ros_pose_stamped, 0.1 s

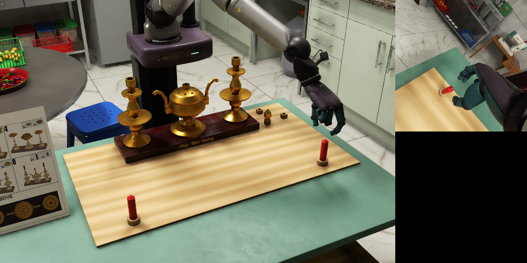R 742 258 141, -1 -1 -100, 94 34 -1, 46, tips 15 16 124, 24 77 125, 6 77 125, -10 41 66, -22 39 59. Base. Camera 1680 -517 809, -80 32 -50, 38 92 -3
pose: {position: {x: 0.7425, y: 0.2576, z: 0.1408}, orientation: {x: -0.574, y: -0.819, z: 0.005, w: 0.002}}
gripper: {position: 0.0460}
thumb: {thumb_x: 0.0147, thumb_y: 0.0159, thumb_z: 0.1237}
index: {index_x: 0.0236, index_y: 0.0769, index_z: 0.1250}
middle: {middle_x: 0.0062, middle_y: 0.0770, middle_z: 0.1250}
ring: {ring_x: -0.0096, ring_y: 0.0407, ring_z: 0.0661}
little: {little_x: -0.0215, little_y: 0.0392, little_z: 0.0591}
base: {forward: 0.0000, left: 0.0000, turn_left: 0.000}

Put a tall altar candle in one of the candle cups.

pose: {position: {x: 0.7464, y: 0.2594, z: 0.1246}, orientation: {x: -0.571, y: -0.821, z: 0.000, w: 0.000}}
gripper: {position: 0.0462}
thumb: {thumb_x: 0.0147, thumb_y: 0.0155, thumb_z: 0.1240}
index: {index_x: 0.0240, index_y: 0.0769, index_z: 0.1249}
middle: {middle_x: 0.0061, middle_y: 0.0769, middle_z: 0.1250}
ring: {ring_x: -0.0096, ring_y: 0.0407, ring_z: 0.0662}
little: {little_x: -0.0210, little_y: 0.0389, little_z: 0.0583}
